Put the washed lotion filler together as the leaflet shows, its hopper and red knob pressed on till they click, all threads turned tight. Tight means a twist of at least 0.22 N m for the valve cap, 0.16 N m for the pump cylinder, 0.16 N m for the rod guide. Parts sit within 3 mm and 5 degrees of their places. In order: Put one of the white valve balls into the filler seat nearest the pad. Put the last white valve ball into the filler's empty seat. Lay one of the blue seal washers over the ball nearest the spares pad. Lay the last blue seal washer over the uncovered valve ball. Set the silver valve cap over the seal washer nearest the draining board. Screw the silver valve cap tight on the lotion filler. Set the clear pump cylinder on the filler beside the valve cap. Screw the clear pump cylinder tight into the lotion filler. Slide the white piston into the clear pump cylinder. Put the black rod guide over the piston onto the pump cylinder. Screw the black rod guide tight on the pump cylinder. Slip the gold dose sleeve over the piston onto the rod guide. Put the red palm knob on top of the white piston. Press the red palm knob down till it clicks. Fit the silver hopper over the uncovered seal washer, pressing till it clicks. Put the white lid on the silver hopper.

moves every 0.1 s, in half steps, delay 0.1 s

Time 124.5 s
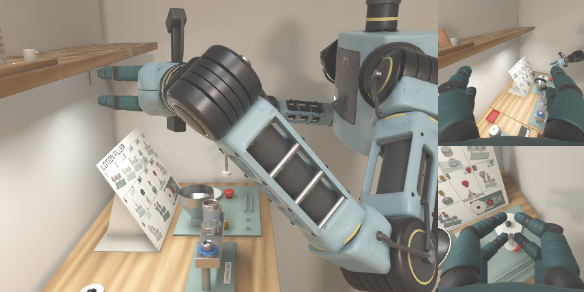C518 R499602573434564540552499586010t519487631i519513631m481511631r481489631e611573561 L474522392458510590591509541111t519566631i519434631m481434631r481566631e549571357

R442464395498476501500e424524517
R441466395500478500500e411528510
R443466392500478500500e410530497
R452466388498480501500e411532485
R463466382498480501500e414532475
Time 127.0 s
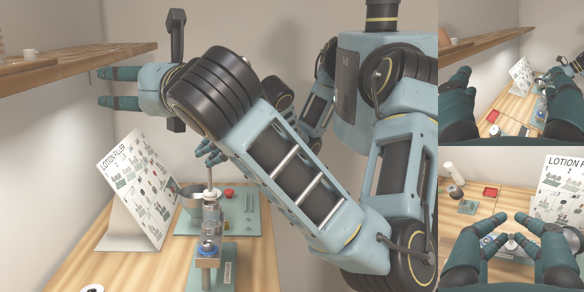C518 R488577474424564491488500599009t519487631i519513631m481511631r481489631e558590532 L474522392458510590591509541111t519566631i519434631m481434631r481566631e549571357

R497530504
R502532504
R504536503
R504542503e519500522
R503548501e519500522
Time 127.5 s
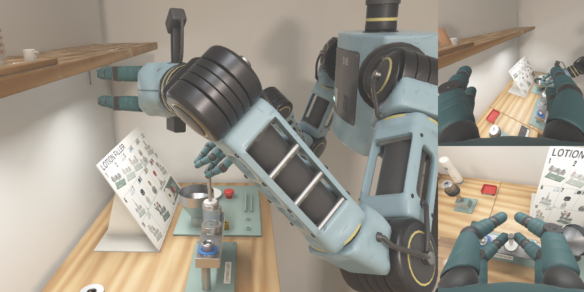C518 R488585474424564490488500599009t519487631i519513631m481511631r481489631e562591535 L474522392458510590591509541111t519566631i519434631m481434631r481566631e549571357

R501550502e521500521
R501546502e519502515
R504540503e517502512
R504524503e511502508
Re504500505
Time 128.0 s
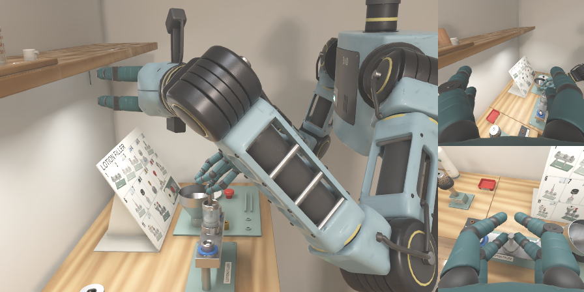C518 R488595474424564491488500599009t519487631i519513631m481511631r481489631e567591539 L474523392458510590591509541111t519566631i519434631m481434631r481566631e549571357

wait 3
Rm500495498r500505498
Rm500498499r500502499
Rt500499500i500501500m500501500r500499500
Rt500496500i500504500m500503500r500497500
Rt500494500i500506500m500505500r500495500
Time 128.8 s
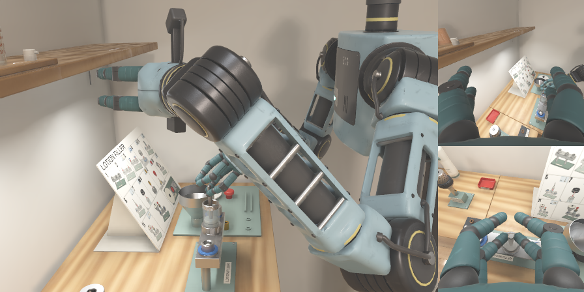C518 R488596475424564490488500599010t519487631i519513631m481512631r481488631e567591539 L474522392458510590591509541111t519566631i519434631m481434631r481566631e549571357

Rt500485500i500516500m500518500r500483500
R503498501t500475500i500526500m500527500r500473500
Rt500478500m500524500r500476500
Rm500515499
hold
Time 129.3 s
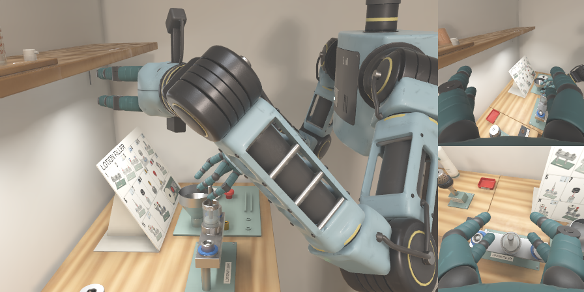C518 R488596474424564490488500599062t519460631i519538632m481538632r481462632e567591539 L474522392458510590591509541111t519566631i519434631m481434631r481566631e549571357

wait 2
Ri500501500
hold
R501494502
R502474504500498500500
R501450506500496500500
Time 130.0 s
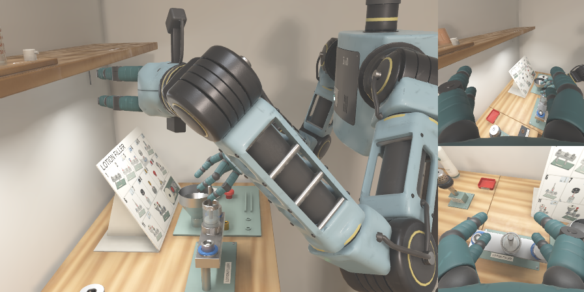C518 R488596474424564490488500599068t519458631i519542631m481542631r481458631e567591539 L474522392458510590591509541111t519566631i519434631m481434631r481566631e549571357

R496424520500488500500
R488418539500482500500e466482530
R478456570500478500500
R471504596500478500500
R480542614500482500500
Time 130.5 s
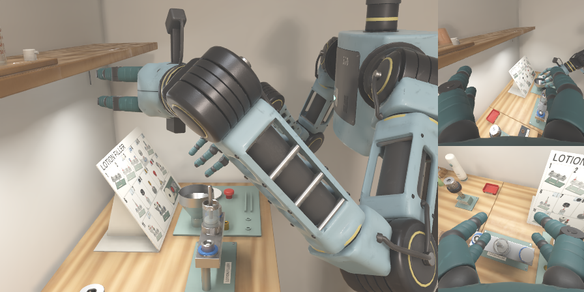C518 R485583483426565482476500597068t519458631i519542631m481542631r481458631e563588544 L474523391458510590591509541111t519566631i519434631m481434631r481566631e549571357

R497556617500486500500
R518562616501488502500e595430614
R534562612501488502500
R550562607500488500500
R559562600500488500500
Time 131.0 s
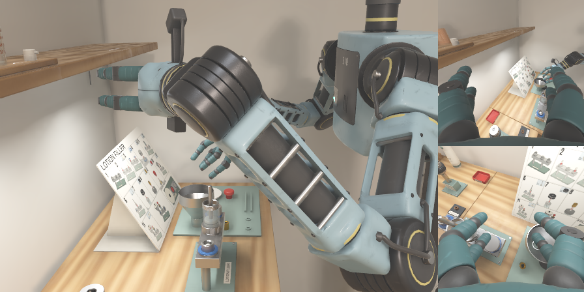C518 R486596509429565473465500594068t519458631i519542631m481542631r481458631e582575570 L474522392458510590591509541111t519566631i519434631m481434631r481566631e549571357

R560564596500488500500
R552568595502486499500
R539572599502486499500
R527574602502486499500
R519576604502486499500
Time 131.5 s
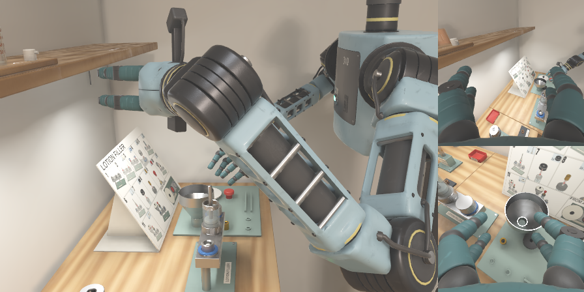C518 R498612531432565465455500589068t519458631i519542631m481542631r481458631e596548585 L474522392458510590591509541111t519566631i519434631m481434631r481566631e549571357

R512576599500486500500
R504558569501490502500e439462512 Le502500499
R499536534501494502500e470498501
R496522511e492516497 Le499502498
R499520503502498499500e492518497
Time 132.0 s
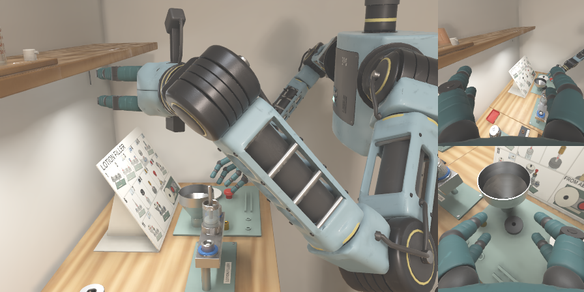C518 R499625547435564459447500585068t519458631i519542631m481542631r481458631e584534589 L474523392458511590591509541111t519566631i519434631m481434631r481566631e549571357

R495518503502496499500
R495520503
R495520503499496498500
R497520504499496498500
R497518504500496500500
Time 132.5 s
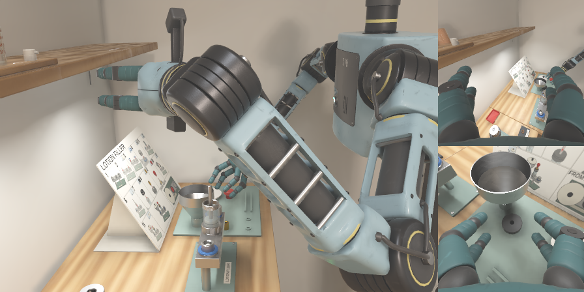C518 R497630548436565458445500583068t519458631i519542631m481542631r481458631e582539589 L474522392458511590591509541111t519566631i519434631m481434631r481566631e549571357

R497518504502496499500
R490526498502496499500
R481534489500494500500
R481530489
R489516492
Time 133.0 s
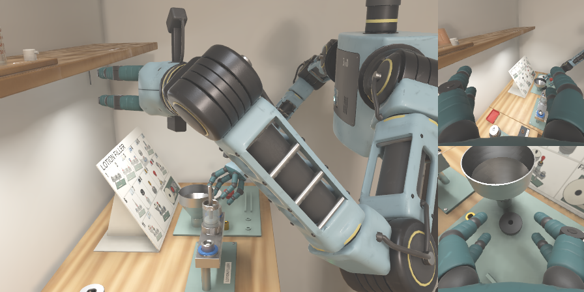C518 R495637548438565456442500581068t519458631i519542631m481542631r481458631e579544587 L474522392458511590591509541111t519566631i519434631m481434631r481566631e549571357

hold
hold
R504500500
hold
R499504498
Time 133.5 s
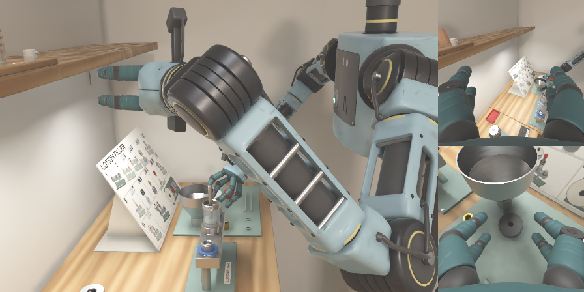C518 R494638547439565455441500581068t519458631i519542631m481542631r481458631e578547587 L474522392458510590591509541111t519566631i519434631m481434631r481566631e549571357

R489512492502498499500
R481522485
R477528480
R477530480
R480528481e470524483
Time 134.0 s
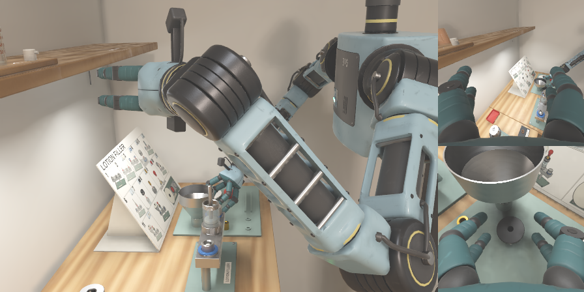C518 R490642544439566455440500580068t519458631i519542631m481542631r481458631e575550585 L474522392458511590591509541111t519566631i519434631m481434631r481566631e549571357

R486522485
R491512491
hold
R502500499
hold
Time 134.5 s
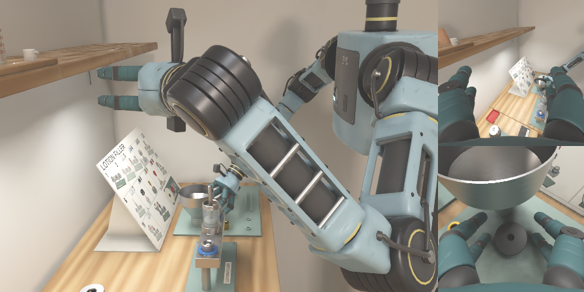C518 R487646542439566455441500580068t519458631i519542631m481542631r481458631e570554583 L474522392458510590591509541111t519566631i519434631m481434631r481566631e549571357

hold
Rt500508500i500492500m500492500r500508500
Rm500494501r500506501
Ri500494500m500494501r500506501
Rm500495501r500506501
Rm500494500r500506500
Rm500494500r500507500
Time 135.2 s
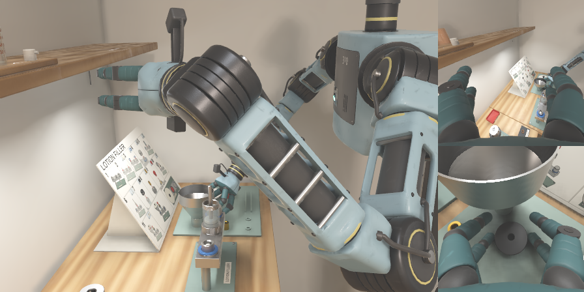C518 R487646542439566455441500580054t519465631i519535631m481535632r481465632e570554583 L474522392458510590591509541111t519566631i519434631m481434631r481566631e549571357

Rm500494500r500508499
Rm500494500
hold
Rm500493499
hold
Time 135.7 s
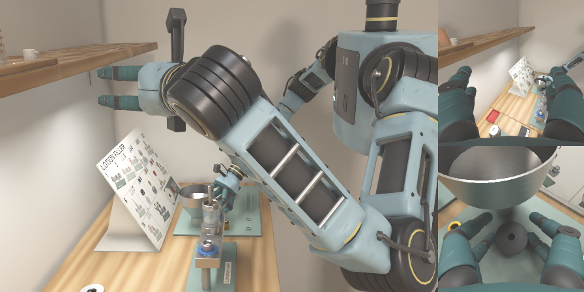C518 R487646542439566455441500580053t519465631i519535631m481534632r481468632e570554583 L474522392458510590591509541111t519566631i519434631m481434631r481566631e549571357

hold
R507480505
R516458510
R534434515
R551420513
R559410498
